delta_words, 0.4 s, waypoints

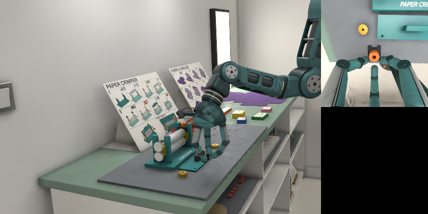R 124 341 958, 0 100 0, 85 0 52, 21, tips 0 -24 152, 20 12 152, -8 5 148. Base. Camera 1277, -1 19 98, 100 7 0

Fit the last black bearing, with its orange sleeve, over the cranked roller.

R left 53 up 75 away 41 tipaway 0 close 14t500508497i490495496m500499500
